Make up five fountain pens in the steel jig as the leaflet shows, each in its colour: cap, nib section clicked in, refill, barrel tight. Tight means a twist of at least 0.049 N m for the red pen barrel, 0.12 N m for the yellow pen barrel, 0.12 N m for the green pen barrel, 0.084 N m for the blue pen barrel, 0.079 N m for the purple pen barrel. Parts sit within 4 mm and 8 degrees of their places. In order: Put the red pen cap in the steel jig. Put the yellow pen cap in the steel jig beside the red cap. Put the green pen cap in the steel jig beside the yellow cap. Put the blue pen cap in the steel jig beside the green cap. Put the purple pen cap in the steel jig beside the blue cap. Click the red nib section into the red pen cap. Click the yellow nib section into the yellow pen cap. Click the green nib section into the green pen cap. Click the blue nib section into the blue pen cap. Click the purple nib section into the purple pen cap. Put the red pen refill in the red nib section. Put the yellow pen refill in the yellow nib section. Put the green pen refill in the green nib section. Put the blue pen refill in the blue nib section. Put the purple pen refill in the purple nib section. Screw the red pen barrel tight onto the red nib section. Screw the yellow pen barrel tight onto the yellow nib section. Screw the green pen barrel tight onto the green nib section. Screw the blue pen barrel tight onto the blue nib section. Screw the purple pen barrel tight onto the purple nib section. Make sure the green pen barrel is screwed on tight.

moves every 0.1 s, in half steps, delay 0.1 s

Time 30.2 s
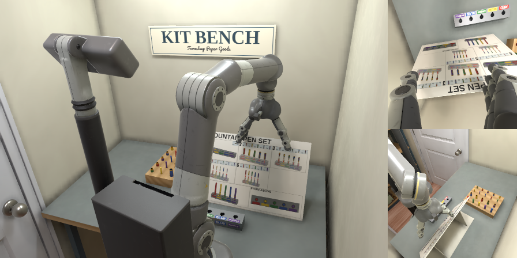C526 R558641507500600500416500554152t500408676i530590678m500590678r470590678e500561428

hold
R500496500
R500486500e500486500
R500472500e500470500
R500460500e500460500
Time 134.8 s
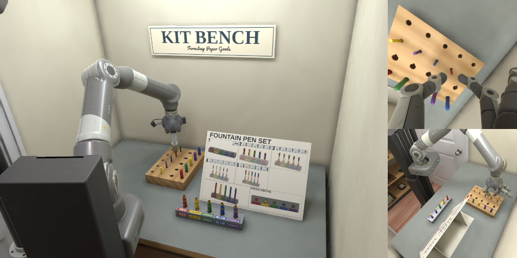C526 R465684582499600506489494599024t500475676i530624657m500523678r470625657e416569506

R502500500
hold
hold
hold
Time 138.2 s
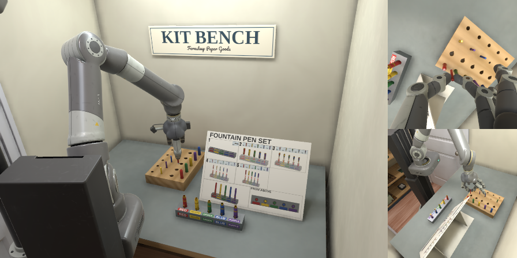C526 R472670537499600508489492599002t500486675i530601674m500511677r470600674e416541479

R517492374i500497501r500497501
R519492374r500496501
R520494378
R517502390i500497501e516476434
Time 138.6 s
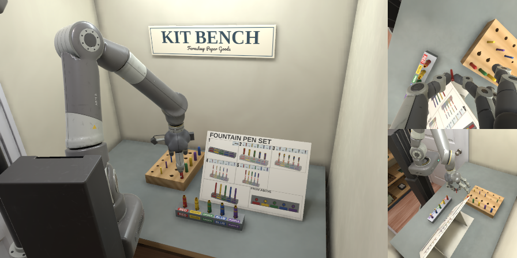C526 R476668510499600508489492599002t500486675i530598675m500511677r470595676e421531461

R514510406e512486453
R509516439e508494481
R505520467
R503514490
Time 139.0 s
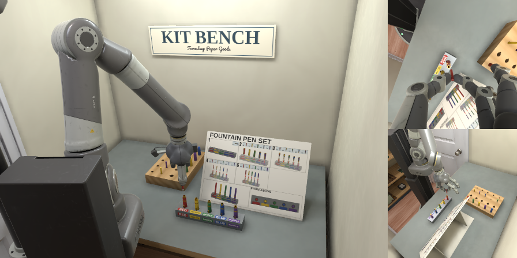C526 R478670492499600508489492599002t500486675i530595676m500511677r470594676e425528449

hold
hold
hold
R502508498
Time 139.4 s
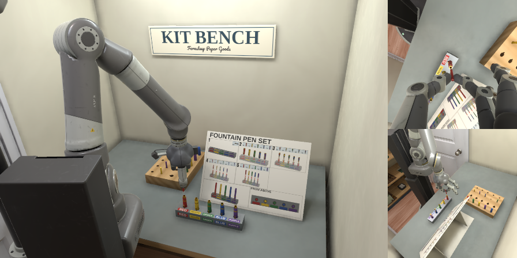C526 R478672492499600507489493599002t500486675i530595676m500511677r470594676e425528451

R504514498
R502514500
R500510502
hold
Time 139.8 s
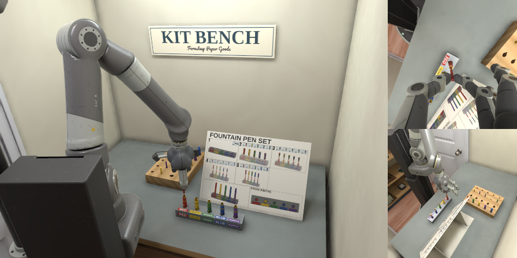C526 R479674492499600507489493599002t500486675i530595676m500511677r470594676e425529454

hold
R500500500
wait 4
R498500500
hold
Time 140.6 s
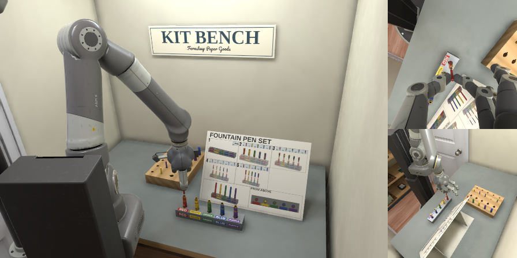C526 R479675492499600507489493599002t500486675i530595676m500511677r470594676e426529455

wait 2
R500502500
R500504500
R500506500
R500508500
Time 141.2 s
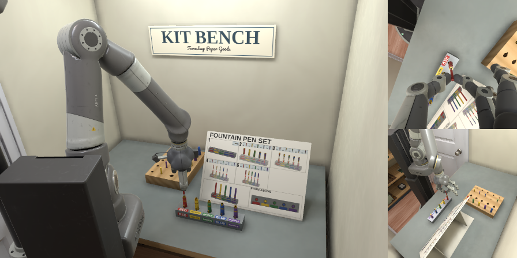C526 R478675492499600507489493599002t500486675i530595676m500511677r470594676e426529455

R500510500
R500512500
R500514500
R500512500
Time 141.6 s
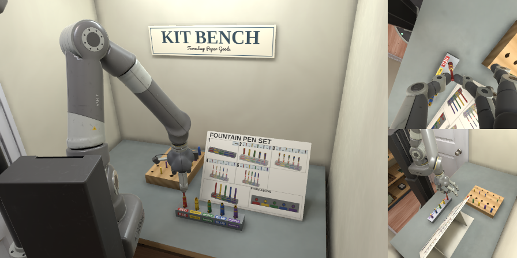C526 R478677492499600507489493599002t500486675i530595676m500511677r470594676e426530457

R500508498
R500502500
R500500500
hold
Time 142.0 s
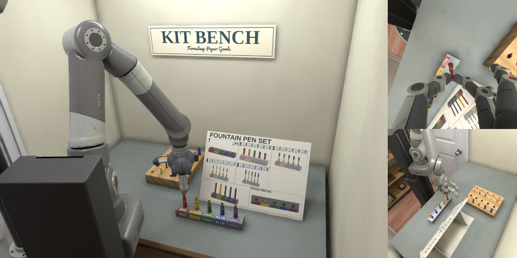C526 R478679492499600507489493599002t500486675i530595676m500511677r470594676e427531459

Rt500506497m500492497
R500500500t500502499m500497499
R500498500t500499500m500501500
Rt500498500m500502500
R500496500t500497500m500503500
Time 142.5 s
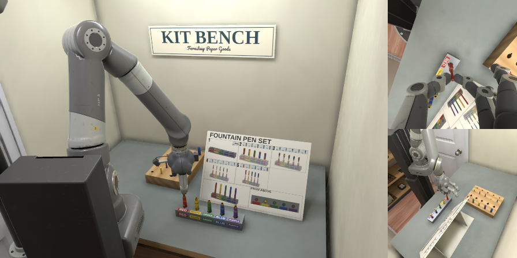C526 R478679492499600507489493599004t500485675i530595676m500513678r470594676e427531459

R500486500t500495500m500504500
R500472502t500491500i500514493m500508500r500514493
R498460504i500520489r500517491
R493456513i500522486m500505500r500520488
